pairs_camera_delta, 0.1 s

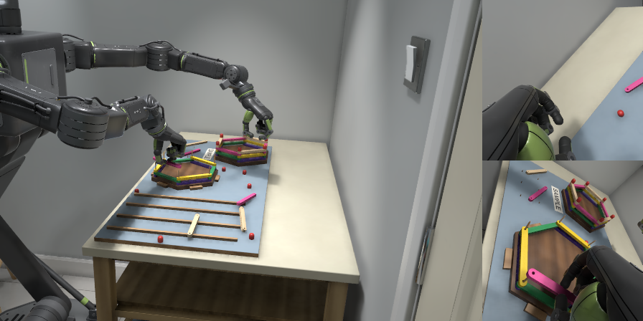R -223 13 1357, -5 94 34, 58 -25 77, 2, tips 18 34 106, 19 57 108, 7 44 68, -10 41 60, -21 41 54. L 48 -66 1435, -11 97 24, -88 -20 43, 8, tips 17 -30 107, 18 -64 108, 6 -44 74, -10 -40 66, -21 -39 60. Base. Camera 557, 5 -94 -34

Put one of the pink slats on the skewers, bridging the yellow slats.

R: position x=+0 y=+2 z=+0 rotation rx=-0.6 ry=+1.5 rz=+0.0 grip=-1 thumb thumb_x=+0 thumb_y=+3 thumb_z=-1 index index_x=+0 index_y=-2 index_z=-1 middle middle_x=+0 middle_y=+0 middle_z=+0 ring ring_x=+0 ring_y=+0 ring_z=+0 little little_x=+0 little_y=+0 little_z=-1 | L: position x=+0 y=+0 z=+0 rotation rx=+0.1 ry=+0.0 rz=+0.0 thumb thumb_x=+0 thumb_y=+0 thumb_z=+0 index index_x=+0 index_y=+0 index_z=+0 middle middle_x=+1 middle_y=+0 middle_z=+0 ring ring_x=+0 ring_y=+0 ring_z=+0 little little_x=-1 little_y=+0 little_z=-1 | base forward=+0 left=+0 turn_left=+0.0
